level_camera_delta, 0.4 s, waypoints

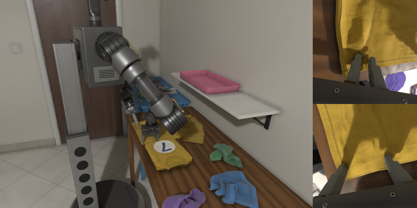R -35 682 1079, -8 95 30, 97 0 26, 75. L -133 668 1279, 37 87 -32, 7 -37 -92, 16. Base. Camera 699, 0 38 93, 100 -1 0

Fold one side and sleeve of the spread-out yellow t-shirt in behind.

R501502500500500500500 L495471502500500500500 B500500500
